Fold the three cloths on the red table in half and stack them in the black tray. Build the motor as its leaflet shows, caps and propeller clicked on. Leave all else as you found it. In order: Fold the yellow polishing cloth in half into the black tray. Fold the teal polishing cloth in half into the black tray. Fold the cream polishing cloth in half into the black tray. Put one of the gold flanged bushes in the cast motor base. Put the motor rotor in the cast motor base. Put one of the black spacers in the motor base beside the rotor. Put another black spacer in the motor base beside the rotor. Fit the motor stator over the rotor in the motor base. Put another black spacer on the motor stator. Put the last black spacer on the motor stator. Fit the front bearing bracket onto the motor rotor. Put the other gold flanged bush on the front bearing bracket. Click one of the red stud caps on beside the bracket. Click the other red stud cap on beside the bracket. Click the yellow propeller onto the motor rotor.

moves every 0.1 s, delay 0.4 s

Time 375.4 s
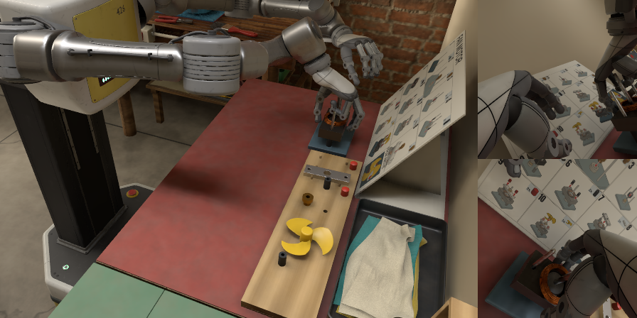C539 R559656478496600491592501461068t512509634i526593635m506593636r489543568e483588421 L581642512519569430467572561040t514477634i525421636m507421635r489420632e496627617

R499491499
R499486500
R499482500t500501500i500498500m500498500
R499476500t500504500m500498499
R498470499t501517498i499492499m500492498r500500498e499482502
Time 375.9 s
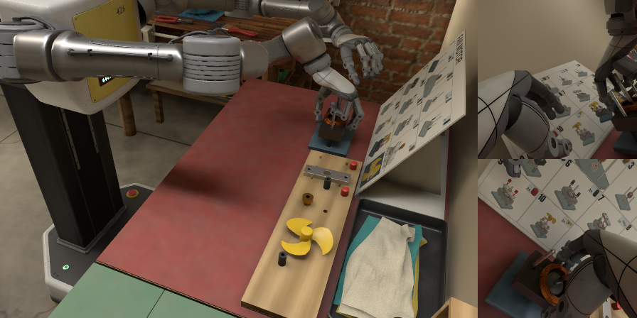C539 R559656478495600491592501461062t512511634i526590635m506590636r489543571e483588421 L581642512519569430467572561040t514477634i525421636m507421635r489420632e496627617

R498465499t500502500i500498500m500497500r500500501e498479502
R498462498t500501500i500496500m500496500r500500501e497479501
R497465493t500500501i500496501m500496501r500500501e496483496
R495470485t501505500i500493500m500494500e494484489
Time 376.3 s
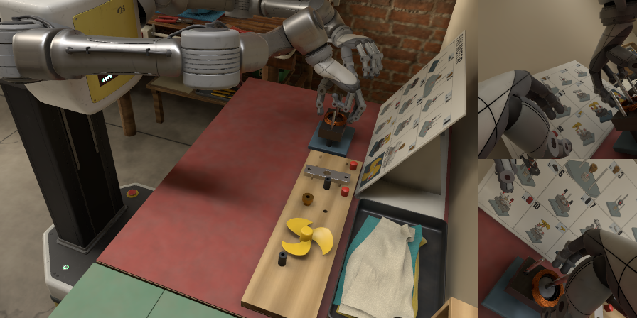C539 R559648478496600491592501461060t512512634i526589635m506588636r489543571e483584421 L581642512519569430467572561040t514477634i525421636m507421635r489420632e496627617

R492481475t501509500
R490492467t501504500i500494500m500495500
R490501463t500503500i500495500m500495500
R491506463t500503500i500495500m500495500
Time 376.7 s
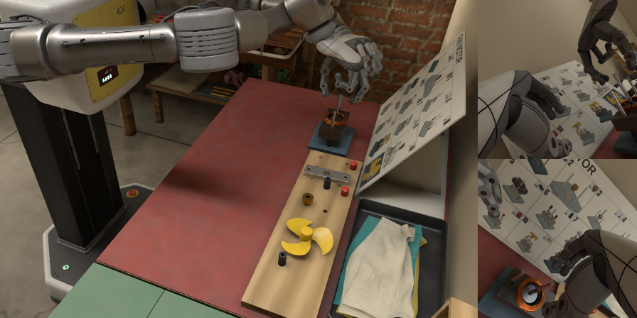C539 R559634477496600491592500461049t513518634i526583635m506583635r489543572e481575420 L581642512519569430467572561040t514477634i525421636m507421635r489420632e496627617

R491509463501500499500i500496500m500495500e488506469
R490511463t500503500i500496500e487506470
R490511464t501503500e486507471
R490513465t500507499i500496499m500496499r500500499e487510474
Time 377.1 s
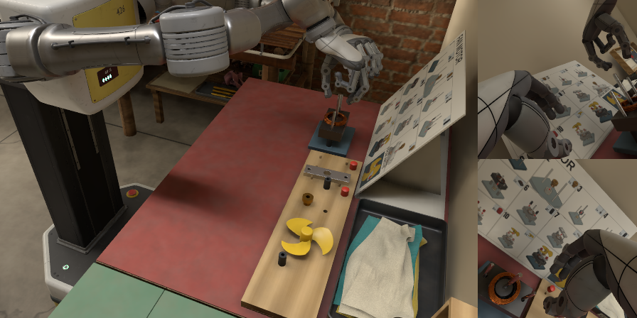C539 R556630465496600491592500461035t514525634i525576636m506576635r489543571e477573408 L581642512519569430467572561040t514477634i525421636m507421635r489420632e496627617

R491515465t502520494i499490497m500490496r500500497e486509475
R491518465t500500501i500501500m501500500r500500501
R491519467r500500501
R491521471t498490503
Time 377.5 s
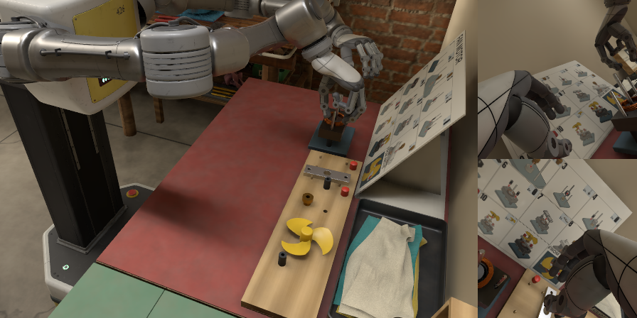C539 R552634450497600492592500461027t515528634i525571636m506571635r489543571e471575395 L581642512519569430467572561040t514477634i525421636m507421635r489420632e496627617

R492522478500499500500m500502501
R494522484
R496520490
R497518493
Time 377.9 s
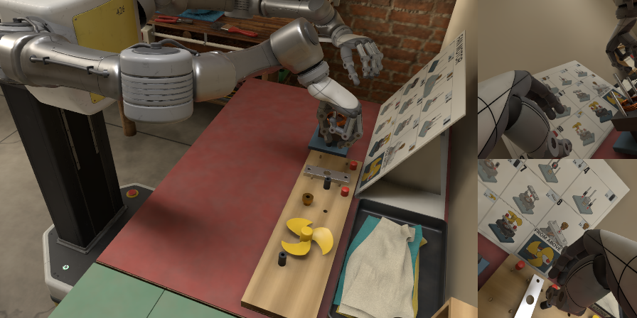C539 R549642436497600492592500461018t516534634i525569635m507569634r489543571e465579384 L581642512519569430467572561040t514477634i525421636m507421635r489420632e496627617

R497514496
R498510497e502504502
Re502502502
hold
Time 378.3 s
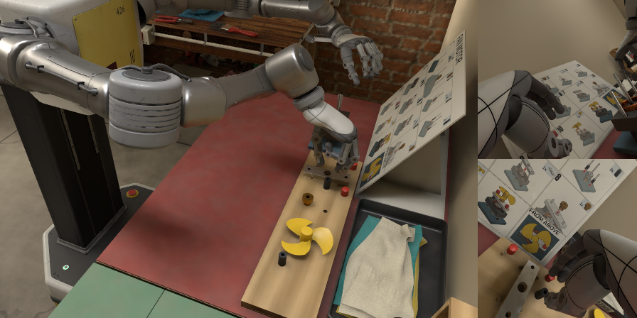C539 R547650429497600492592500462024t515531634i525571635m507571635r489543571e462585379 L581642512519569430467572561040t514477634i525421636m507421635r489420632e496627617

hold
hold
R498501500
R498503500
